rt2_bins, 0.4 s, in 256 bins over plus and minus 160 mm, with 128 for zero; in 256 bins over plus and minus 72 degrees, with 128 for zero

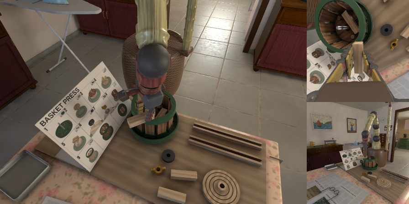R 489 263 1007, -16 -21 -97, 52 81 -26, 27. Base. Camera 852 516 1519, -60 -36 -71, -52 86 0

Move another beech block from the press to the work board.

0 166 146 84 127 128 83 221 128 128 128
